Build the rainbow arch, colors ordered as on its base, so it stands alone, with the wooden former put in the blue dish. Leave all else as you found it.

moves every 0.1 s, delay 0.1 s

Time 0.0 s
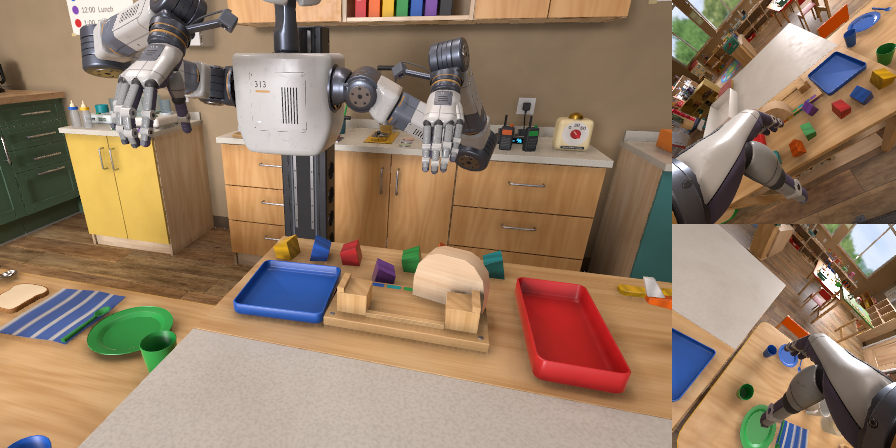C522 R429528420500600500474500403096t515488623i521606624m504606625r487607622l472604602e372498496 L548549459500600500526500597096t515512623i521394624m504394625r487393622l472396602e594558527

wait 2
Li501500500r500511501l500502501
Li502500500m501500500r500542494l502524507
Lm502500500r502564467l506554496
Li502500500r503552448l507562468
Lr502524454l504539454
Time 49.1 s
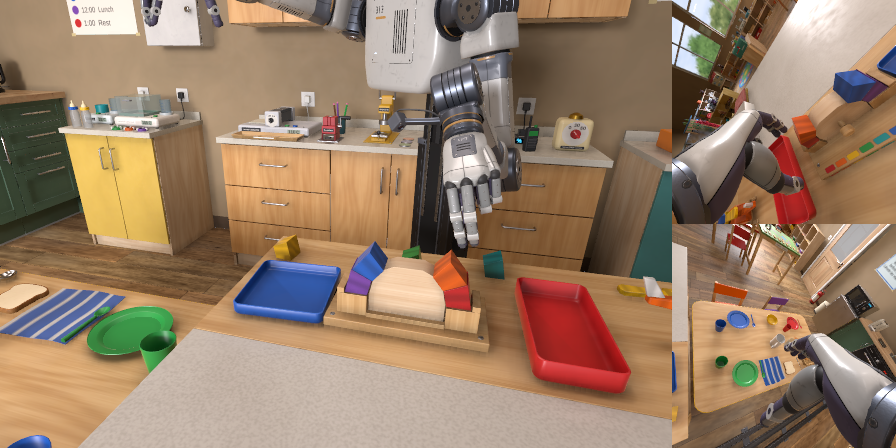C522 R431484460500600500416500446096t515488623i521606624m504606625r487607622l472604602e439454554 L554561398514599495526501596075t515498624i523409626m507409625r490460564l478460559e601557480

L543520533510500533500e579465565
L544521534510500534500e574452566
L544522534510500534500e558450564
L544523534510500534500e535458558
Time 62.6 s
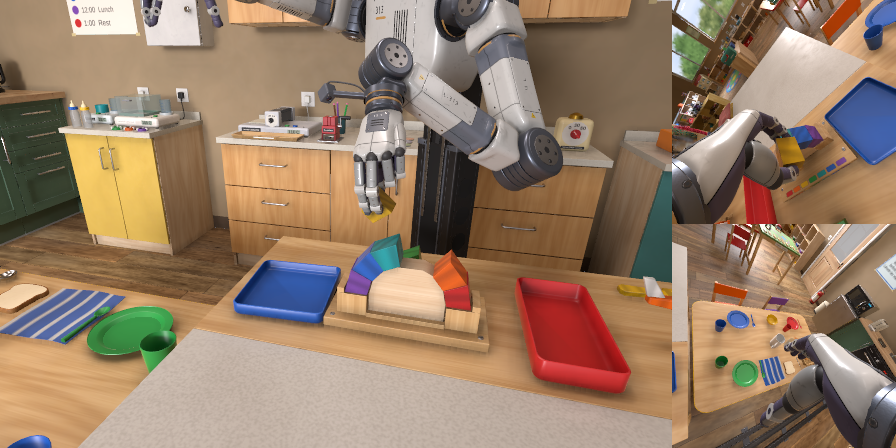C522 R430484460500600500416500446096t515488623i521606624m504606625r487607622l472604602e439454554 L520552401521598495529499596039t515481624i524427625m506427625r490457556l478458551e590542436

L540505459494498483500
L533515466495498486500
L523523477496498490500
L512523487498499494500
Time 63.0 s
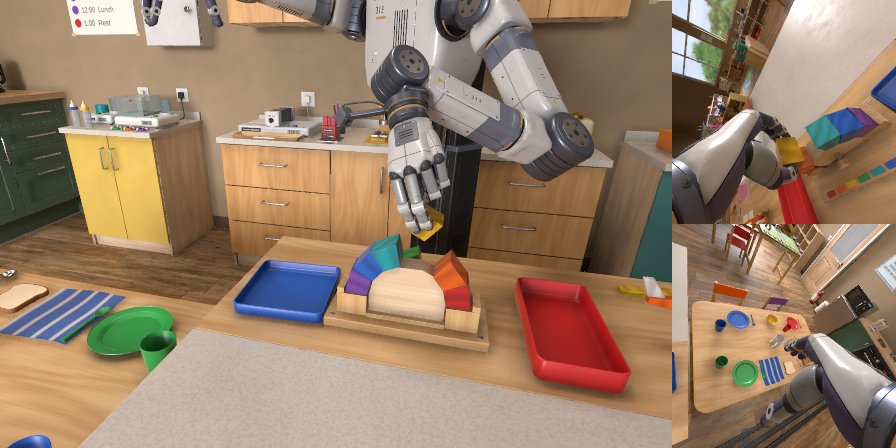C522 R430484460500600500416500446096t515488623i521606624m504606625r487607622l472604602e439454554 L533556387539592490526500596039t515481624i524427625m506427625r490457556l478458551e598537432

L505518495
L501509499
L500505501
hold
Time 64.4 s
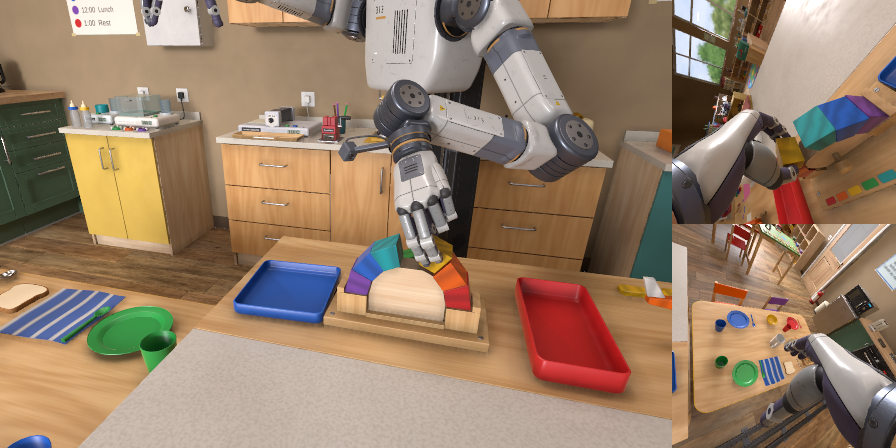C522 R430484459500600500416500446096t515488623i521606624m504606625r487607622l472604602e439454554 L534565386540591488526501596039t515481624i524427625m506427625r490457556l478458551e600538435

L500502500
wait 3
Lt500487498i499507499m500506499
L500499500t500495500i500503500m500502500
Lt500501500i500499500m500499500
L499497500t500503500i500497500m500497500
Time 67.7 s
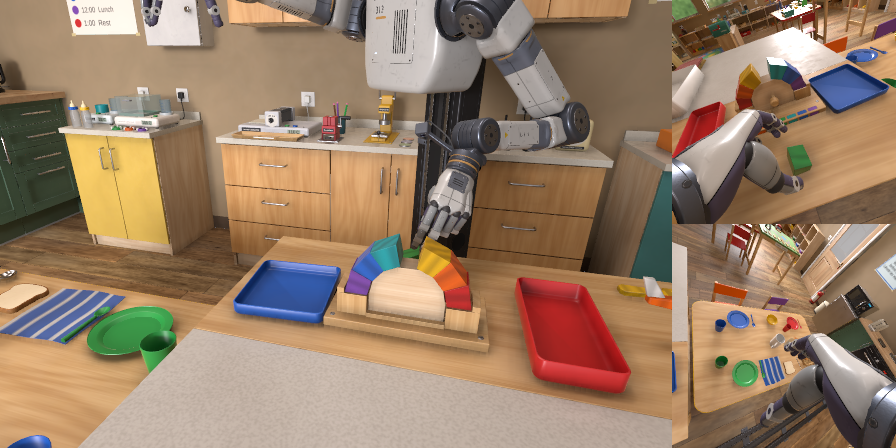C522 R430484460500600500416500446096t515488623i521606624m504606625r487607622l472604602e439454554 L541580432464593509523500597074t515498624i524408626m506409626r490460566l479461559e634538499

L495523501t500496500i500504500
L494526501t500496500i500503500m500505500
L495523501t500496500
L496517501t500496500e498502498
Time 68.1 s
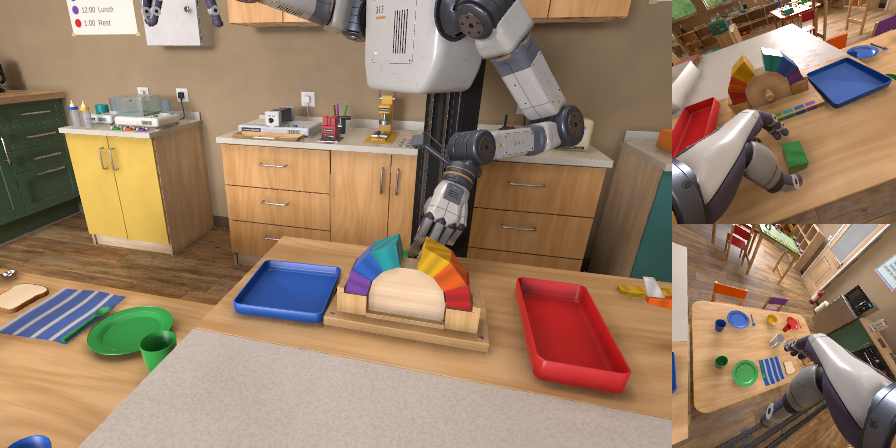C522 R430484460500600500416500446096t515488623i521606624m504606625r487607622l472604602e439454554 L539588433464593509523500597062t515493625i524416626m506415626r490460566l479461559e631541501

L498510501t500498500e502500494
L499504500t501492500i500504500m500504499r500500498l500499499
Lt500498500i500501500m500502500r499500500l500499500
Li500499500m501500500
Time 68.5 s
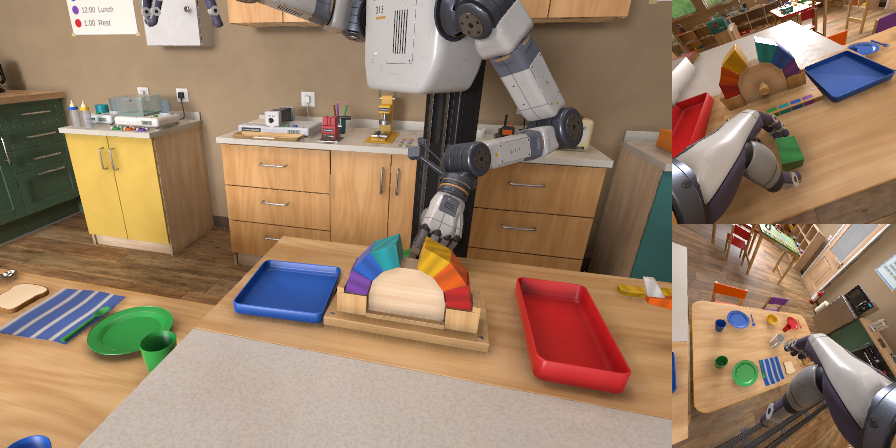C522 R430484460500600500416500446096t515488623i521606624m504606625r487607622l472604602e439454554 L539592433464593509523500597053t515487625i524419626m506419625r490460565l479461559e631541499

Lm500498500r500500501l500500501
Lt500495500i500507500m500506500
Lt500488500i500512500m500512500
Li500512500m500512500
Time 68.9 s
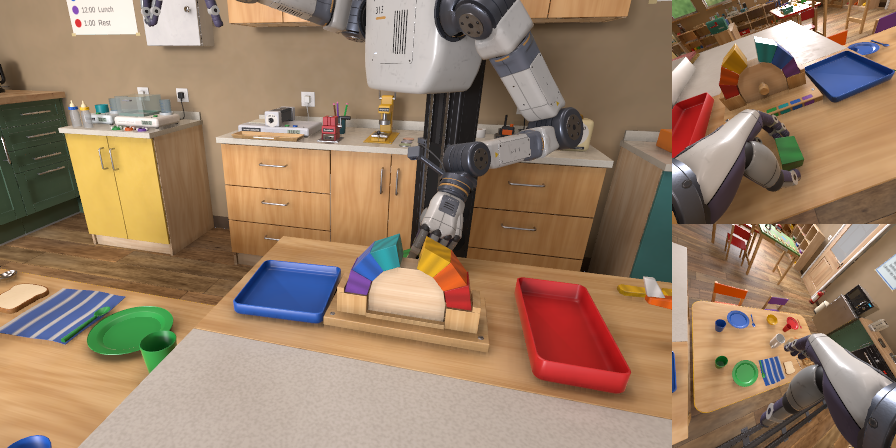C522 R430484460500600500416500446096t515488623i521606624m504606625r487607622l472604602e439454554 L539592433464593509523500597044t515483625i524424626m506424626r490460566l478461560e631541499

Lt500489500i500509500m500512500
Lt500496499i499503499m500501499
Lt501489497i499505498m500503497r500500498l501500498
Lt502481495i499507497m500506496r500500497
Li499508498l501500497
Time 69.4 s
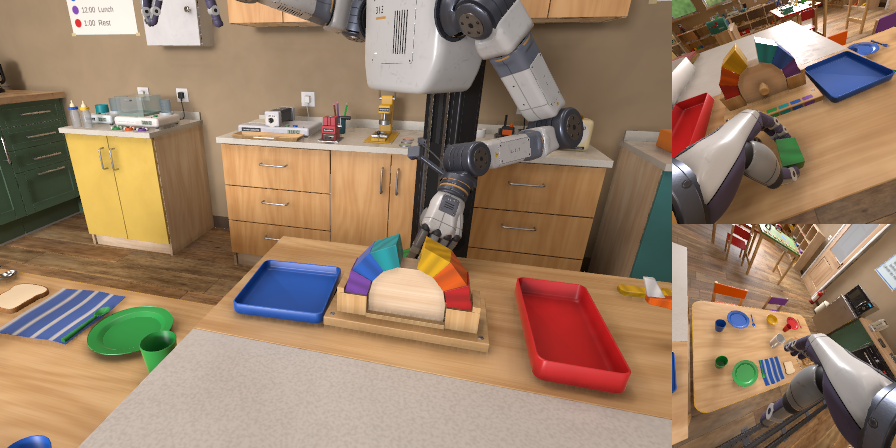C522 R430484460500600500416500446096t515488623i521606624m504606625r487607622l472604602e439454554 L539592433464593509523500597040t515482624i524427625m506427625r490460565l479461559e631541499

L500498500i499510498m499509498r500500497
L500489500t501483497r500500497l501500498
L499478498500500499500l501500498
L496465491498500492500r500500497l500500498
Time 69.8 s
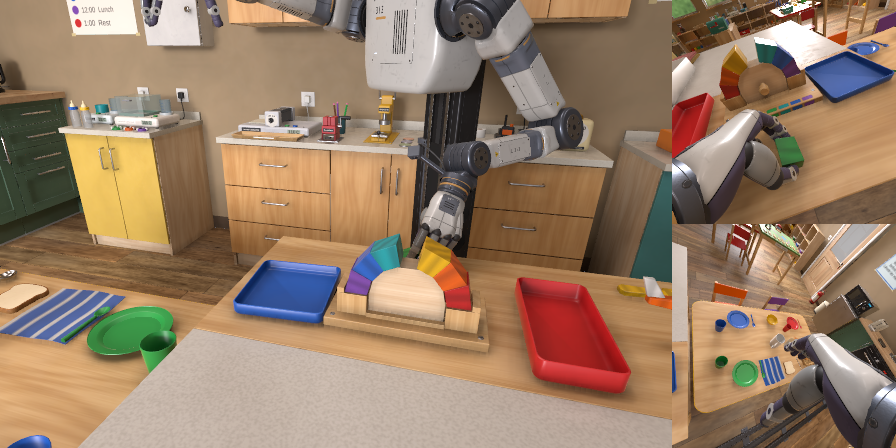C522 R430484460500600500416500446096t515488623i521606624m504606625r487607622l472604602e439454554 L539590433464593509522500597039t515481624i524427625m506427625r490460562l479461556e631541499

L492457481496500484500
L487453471494501475500t501482496m500508498r500499497l500500498
L484454464493501470500
L483456460492501466500r500499498l500499498
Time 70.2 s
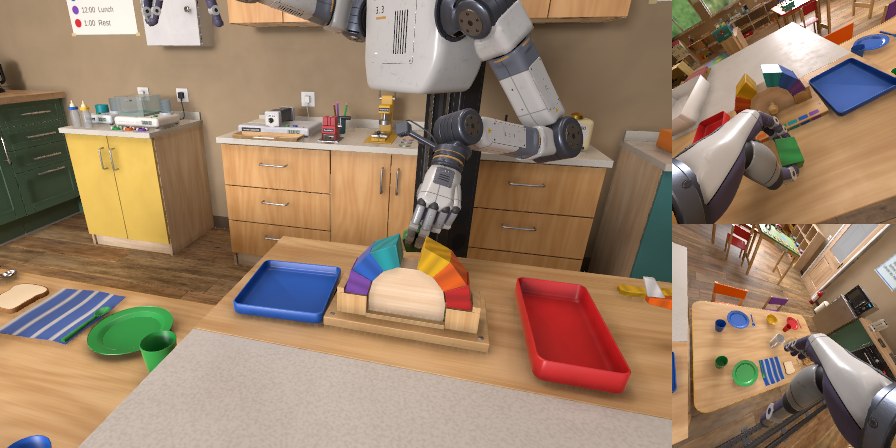C522 R431484460500600500416500446096t515488623i521606624m504606625r487607622l472604602e439454554 L537577427480598505523500597039t515481624i524427625m506427625r490460559l479461554e625547487

L484461460491500466500
L487468466492500470500e444495425
L489475472493500475500r499499499l500499499e450497455
L491480476495501479500e443512497
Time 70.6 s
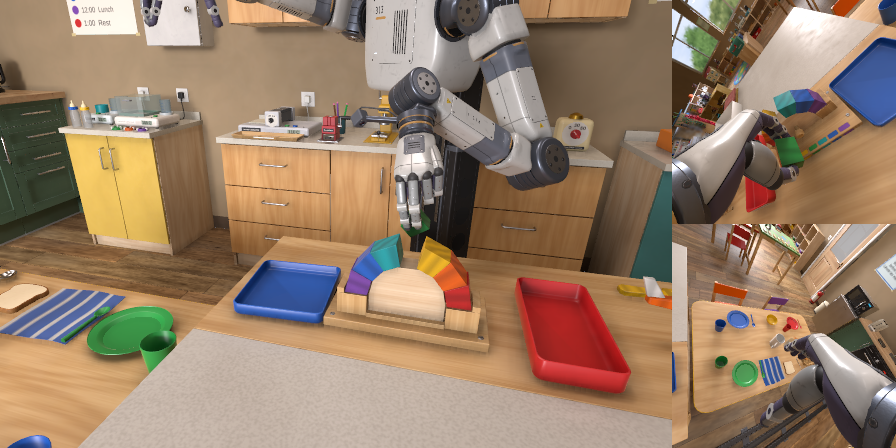C522 R430484459500600500416500446096t515488623i521606624m504606625r487607622l472604602e439454554 L532561411525596492524502597039t515481624i524427625m506427625r491459557l479460552e597550452

L490482475495501478500e432519518
L487481470494501473500r500498499l500499499e431511513
L485483464492500468500e440499498
L485491461491501466500e452495495
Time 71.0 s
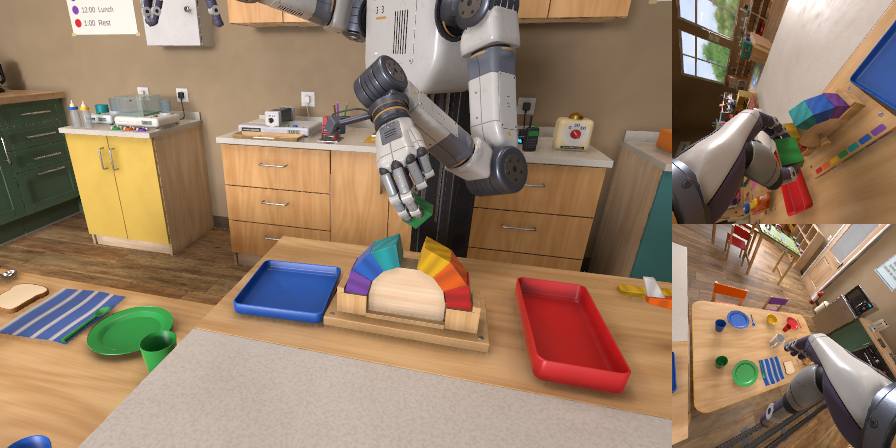C522 R431484460500600500416500446096t515488623i521606624m504606625r487607622l472604602e439454554 L530554403549586487525501597039t515481624i524427625m506427625r490458556l478459551e578555456

L488504466492501470500e465498502
L492517477494501479500e480501508
L495523488496501489500e493502508
L498520495498501496500
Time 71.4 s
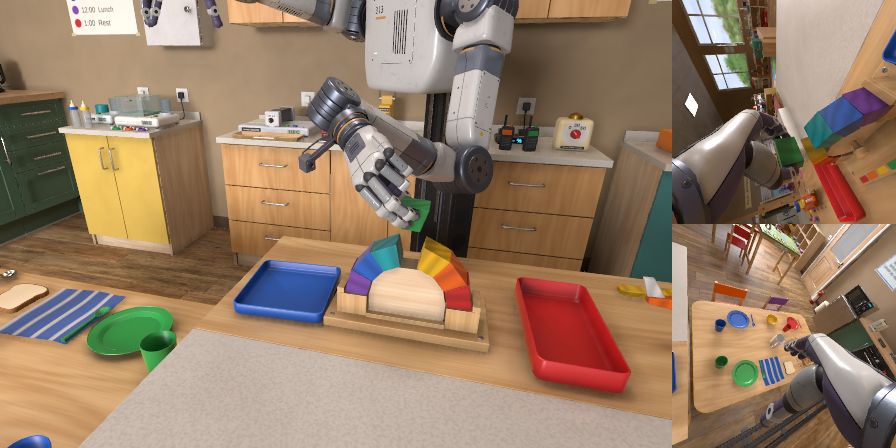C522 R430484459500600500416500446096t515488623i521606624m504606625r487607622l472604602e439454554 L526554389578559479525501597039t515481624i524427625m506427625r490457556l478458551e563554456

L500512498
hold
hold
hold
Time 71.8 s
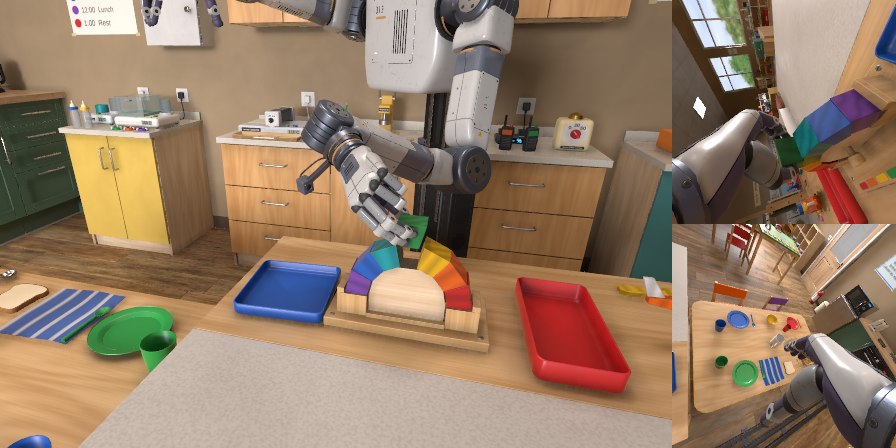C522 R430484459500600500416500446096t515488623i521606624m504606625r487607622l472604602e439454554 L525558389579557478526501597039t515481624i524427625m506427625r490457556l478458551e564554457

L500505499500500499500
L500509498
L500513499499500499500
L500513500
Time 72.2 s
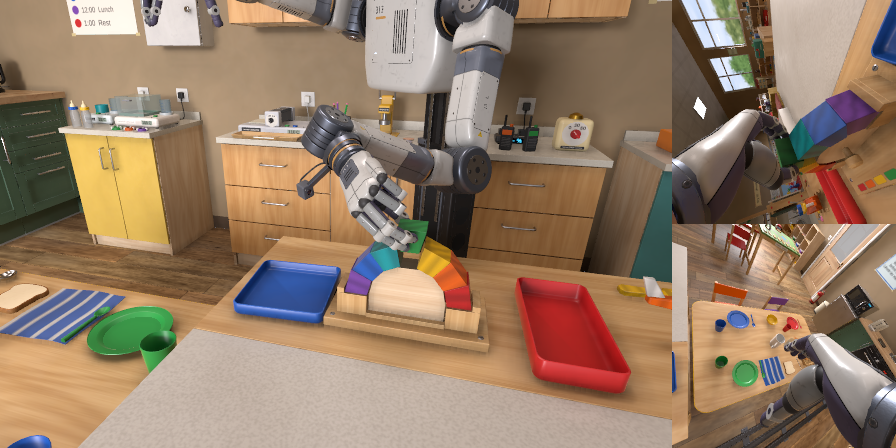C522 R430484460500600500416500446096t515488623i521606624m504606625r487607622l472604602e439454554 L525560388580556478526501597039t515481624i524427625m506427625r490457556l478458551e564554457

L500512500
L500509500
L500507500
L500506500
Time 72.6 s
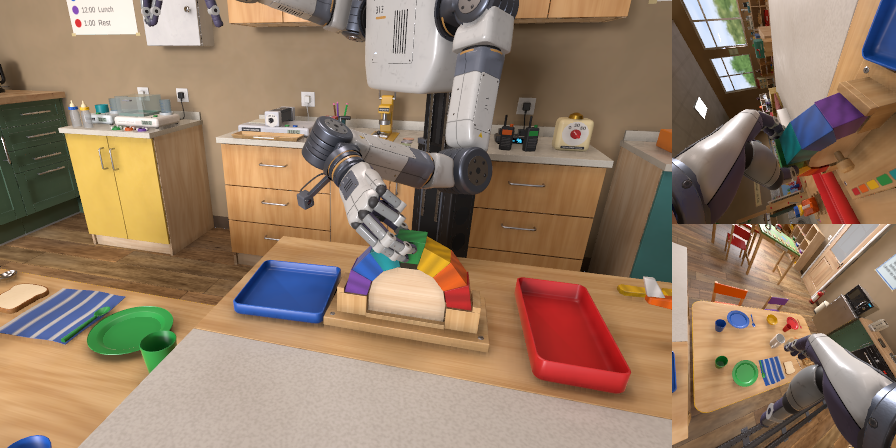C522 R430484460500600500416500446096t515488623i521606624m504606625r487607622l472604602e439454554 L525564388580556477526502597039t515481624i524427625m506427625r490457556l478458551e565555459

L500505500
L500505500
hold
hold
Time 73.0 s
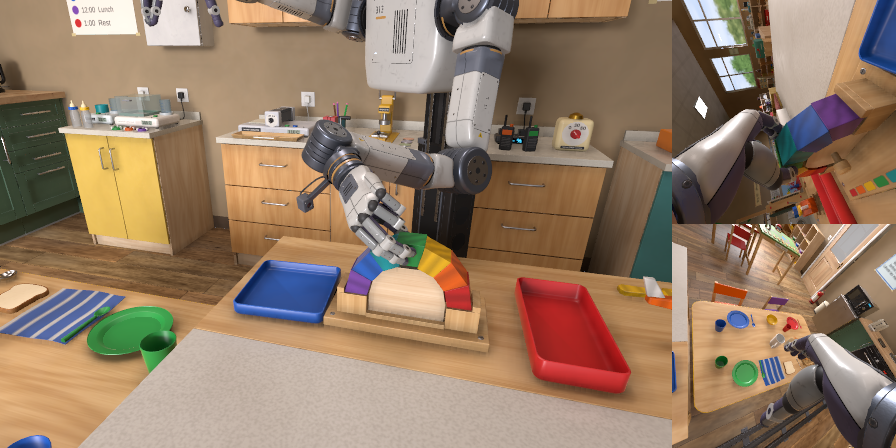C522 R430484460500600500416500446096t515488623i521606624m504606625r487607622l472604602e439454554 L525565388580556477526502597039t513481624i523428625m506427625r490457556l478458551e565555459

hold
L501504500
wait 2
L500503500
Lt504482497
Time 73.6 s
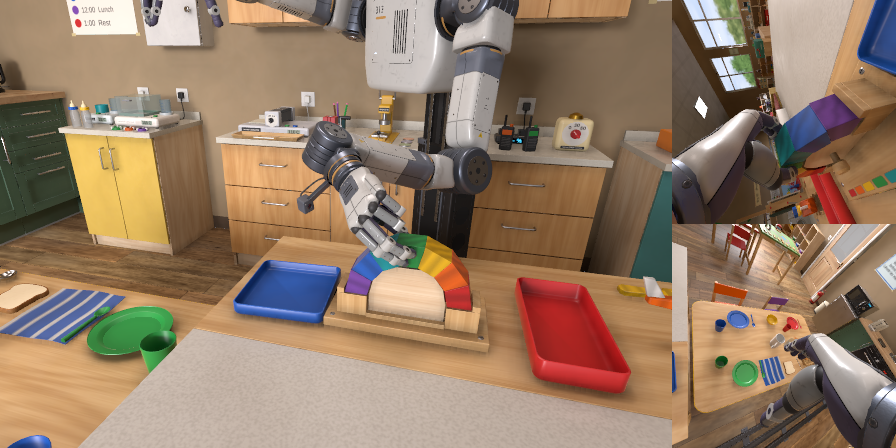C522 R430484460500600500416500446096t515488623i521606624m504606625r487607622l472604602e439454554 L525566388580556477526502597040t513482624i523427625m506427625r490457556l478458551e565555459

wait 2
L500502500t502491499i500504500m500504499
Lt499500500i500500501m500501500
L499501500t500502500i500498500m500498500
L499499500t500504500i500496500m500496500
L496491501t501507500i500491499m500491500r500501502l500501501
L492483503500501500500t502507500r500504504l501503503
L489474507499505498500t502504500i500495500m500495500r500501505l500501504
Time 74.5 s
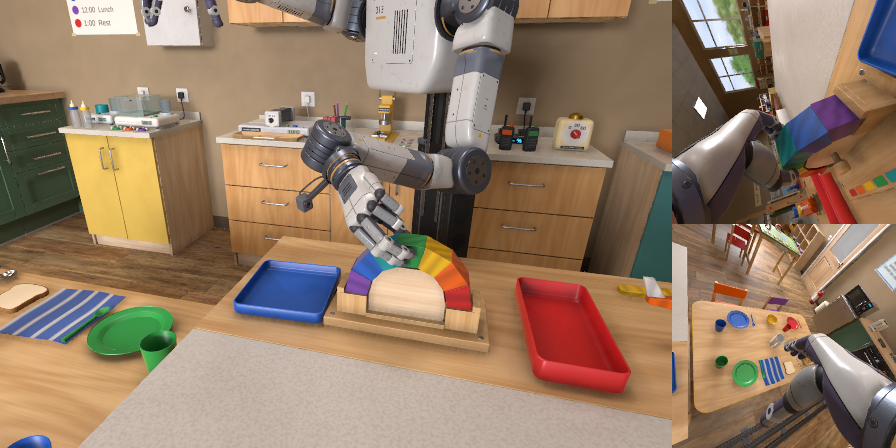C522 R430484459500600500416500446096t515488623i521606624m504606625r487607622l472604602e439454554 L525564388580556477526502597051t513487624i524421625m506420625r490457557l478459551e564555459

L490471512499512497500t501501500r500501503l501502504
L496474516498522494500r500499505l501501506e520507512
L504483520498529492500t500499500e540510518
L511491522497533490500
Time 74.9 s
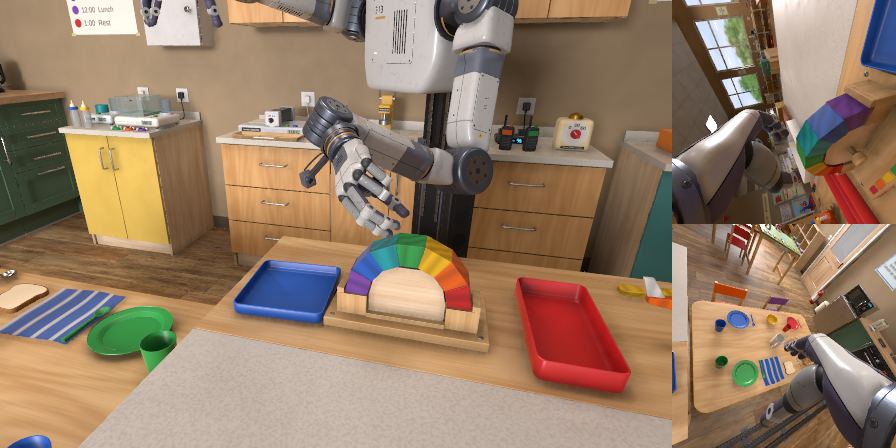C522 R430484459500600500416500446096t515488623i521606624m504606625r487607622l472604602e439454554 L522554393575551457549501587057t515489624i524418626m506417625r490459563l479461558e569557462

L513496522497535490500r500500502
L513503521498535490500
L513509520498535491500r500501501
L513517520498535491500r500501501
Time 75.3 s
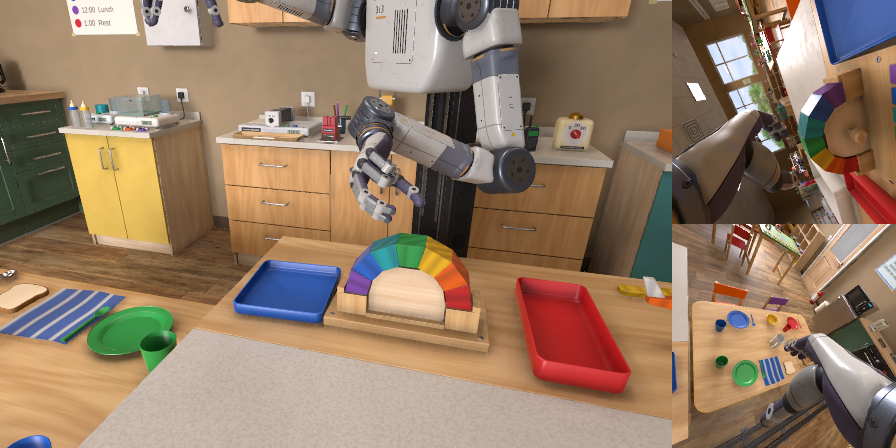C522 R430484460500600500416500446096t515488623i521606624m504606625r487607622l472604602e439454554 L526553400554540426582496557056t515489624i524418626m506417625r490459565l479461559e596555463

L514524520498535491500
L514532519497535490500e577454484
L514538518497535490500
L514543516498535491500
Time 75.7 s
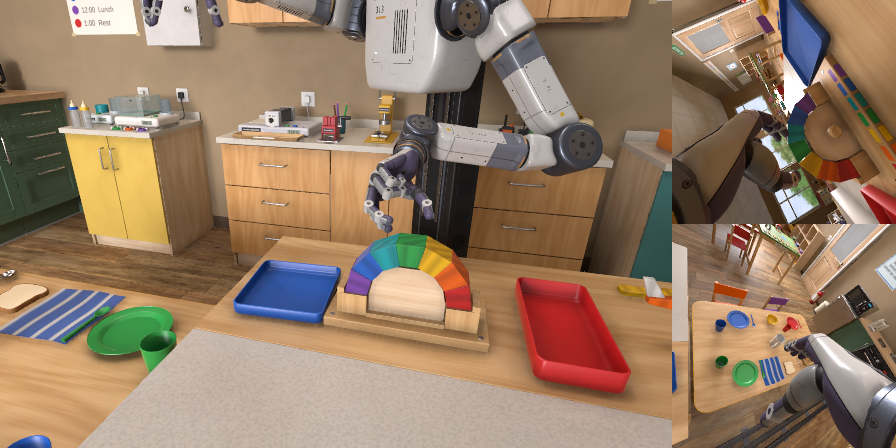C522 R430484460500600500416500446096t515488623i521606624m504606625r487607622l472604602e439454554 L529562406524533409597487521056t515489624i524418626m506417625r490460566l479461559e619545460

L512543512499532492500
L510539506499528493500
L506531500499521494500
L503521496499513496500
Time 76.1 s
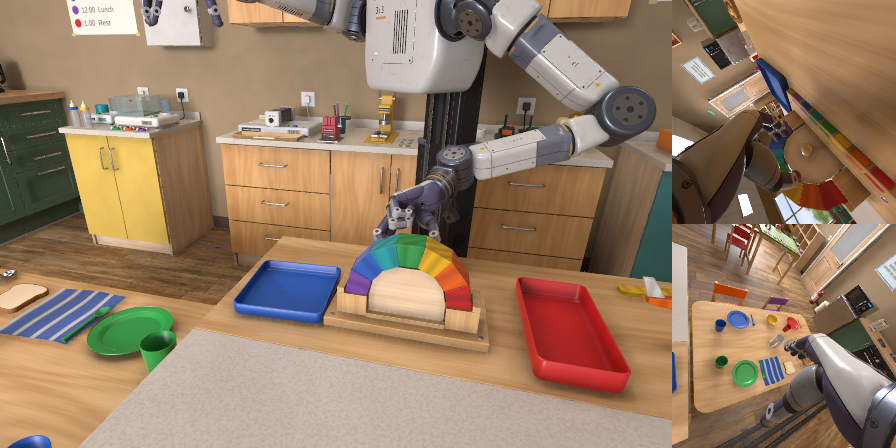C522 R430484460500600500416500446096t515488623i521606624m504606625r487607622l472604602e439454554 L532578410487530405595476479056t515489624i524418626m506417625r490460566l479461559e637525452

L501511494500506498500
hold
hold
hold
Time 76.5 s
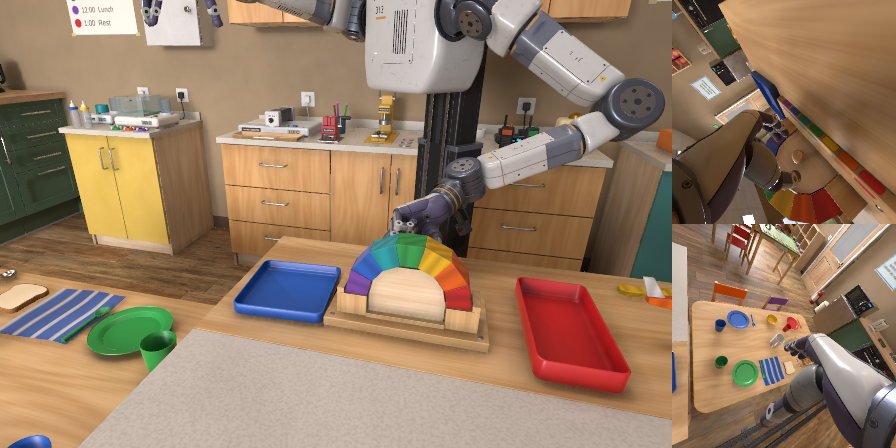C522 R430484460500600500416500446096t515488623i521606624m504606625r487607622l472604602e439454554 L532581408482530406593474474056t515489624i524418626m506417625r490460566l479461559e637523451

L498502491t500495500i500506500m500506500
L496505483i500510500m500510500
L495506478t500495500i500505500m500505500
L496506480t500496500i500505500m500505500
L497504485t500496500
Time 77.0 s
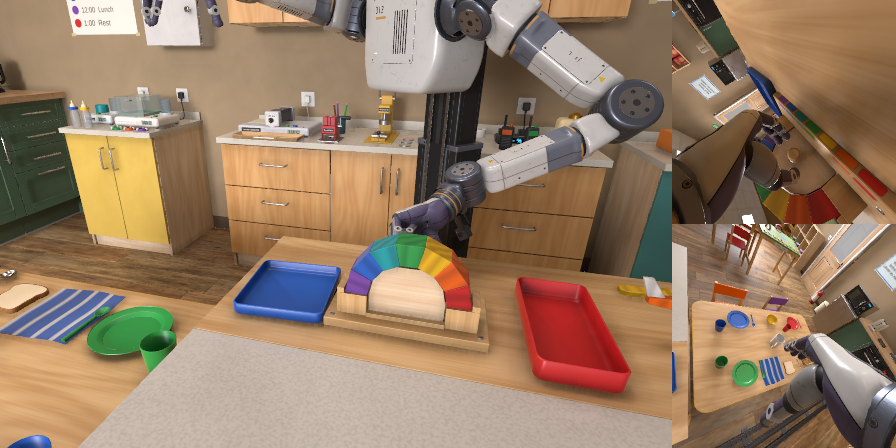C522 R430484460500600500416500446096t515488623i521606624m504606625r487607622l472604602e439454554 L531583402482530406593474474044t515484624i524425626m506425625r490460566l479461559e634524448

L498503490t500496500
L499502495t500501500
L500501498t500495499i500503499m500503499r500500499
Lt500498500i500501500m501500500r499500500
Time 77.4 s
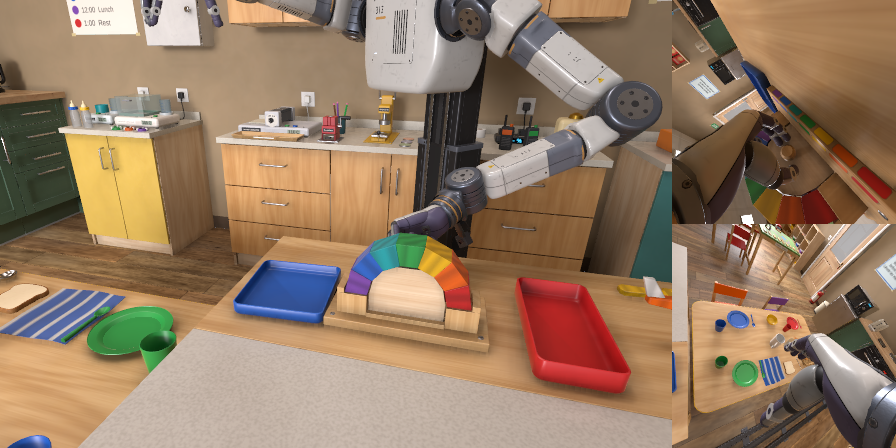C522 R430484460500600500416500446096t515488623i521606624m504606625r487607622l472604602e439454554 L530584399482530406593474474039t515481624i524428626m506427625r490460566l479461559e633525447

Lt500494499i500503499m500503499r500500499
Lt500500501i500499500m500499500r500500501
Lt500490500i500510500m500511500
Lt500499500i500500501m500501500
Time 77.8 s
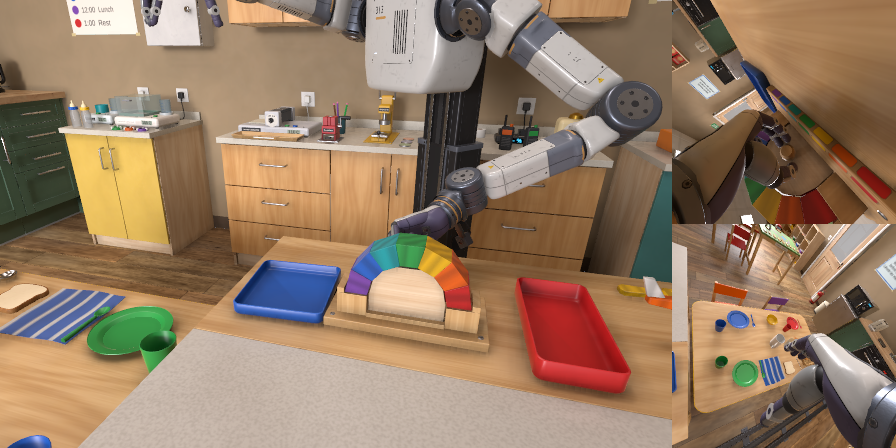C522 R430484460500600500416500446096t515488623i521606624m504606625r487607622l472604602e439454554 L530584399482530406593474474033t515477624i524430625m506429625r490460566l479461559e633525447

Lt501487497i499506499m500506498r500500498l500499499
Lt500496500i500505500m500505500r500500499l500500501
Lt500501501i500505500m500503501r499500500
Lt500505501i501498500m500499501r500500501l500500501
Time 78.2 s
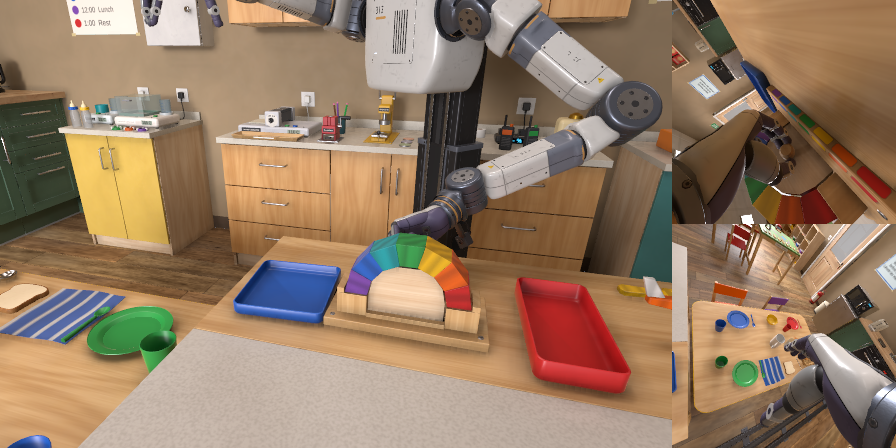C522 R430484460500600500416500446096t515488623i521606624m504606625r487607622l472604602e439454554 L530584399483530406593474474020t515470623i523435625m506435624r490460565l479461559e633525447

Lt501489497i499504498m500502498r500500499l500500499
Lt502474491i498512496m499511495r500500497l501500497
Lt503467487i498517495m499515494r500500497l501500497
Lt503471488r500500497
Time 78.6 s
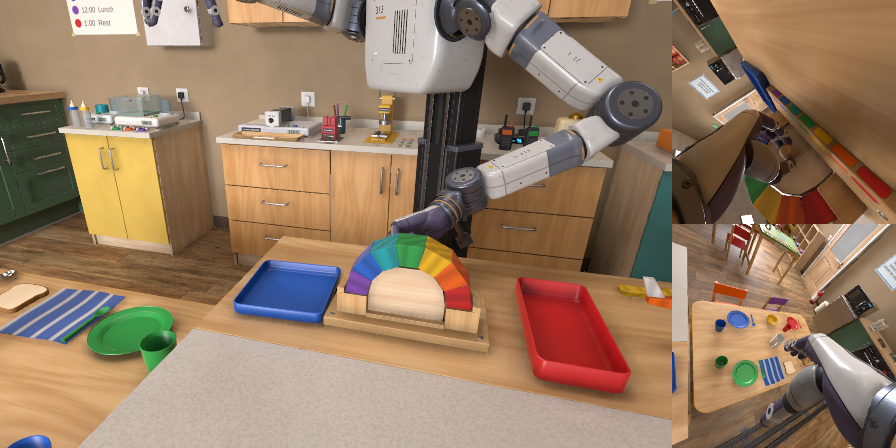C522 R430484460500600500416500446096t515488623i521606624m504606625r487607622l472604602e439454554 L530584399483530406593474474016t515469623i523437625m506438624r490460564l479461558e633525447

Lt503471488i497516494r500500497l501499497
L500500502i497516494
L501500504r500500497
L502500507t503472489m500511495r500499497l500500498
